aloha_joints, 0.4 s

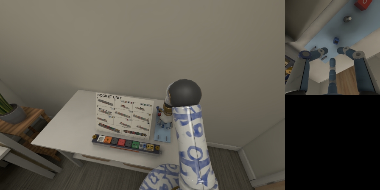R joints -21 41 -14 107 16 34 68, 500 76 72, -1 -1 -100, 32 -95 0, 29, tips 0 -22 146, 20 11 146, -20 12 146. Torso joints 582. Base. Camera 22 164 811, 72 12 -69, 16 -99 0
[-0.372, 0.716, -0.252, 1.873, 0.288, 0.601, 1.186, 0.21, 0.000, -0.022, 0.146, 0.020, 0.011, 0.146, -0.020, 0.012, 0.146, 0.582, 0.000, 0.000, 0.000]

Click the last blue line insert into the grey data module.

[-0.356, 0.780, -0.222, 1.764, 0.257, 0.630, 1.114, 0.21, 0.000, -0.022, 0.146, 0.020, 0.012, 0.146, -0.020, 0.012, 0.146, 0.582, 0.000, 0.000, 0.000]
